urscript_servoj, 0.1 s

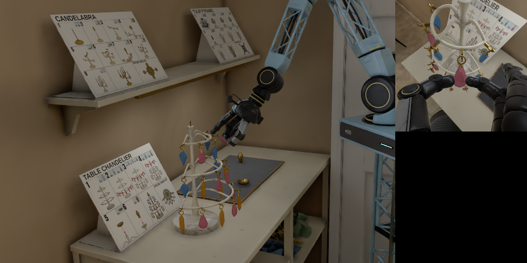R joints 66 24 49 139 25 -15 43, 612 -186 317, 62 -9 -78, -12 -99 1, 22, tips 0 -26 158, 30 100 174, 0 19 161, -30 109 170. Torso joints 652. Base. Camera 1190 1318 788, -29 -92 -26, -95 31 -5
servoj([1.1577, 0.4221, 0.8484, 2.4306, 0.4445, -0.2673, 0.7590])
rq_move(219)
set_thumb([0.000, -0.026, 0.158])
set_index([0.030, 0.100, 0.174])
set_middle([0.000, 0.019, 0.161])
set_ring([-0.030, 0.109, 0.170])
set_torso([0.652])
set_base([0.000, 0.000, 0.0000])

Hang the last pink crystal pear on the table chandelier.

servoj([1.1648, 0.4334, 0.8560, 2.4313, 0.4347, -0.2802, 0.7621])
rq_move(244)
set_thumb([0.000, -0.022, 0.157])
set_index([0.030, 0.102, 0.173])
set_middle([0.000, 0.014, 0.159])
set_ring([-0.030, 0.111, 0.168])
set_base([0.000, 0.000, 0.0002])
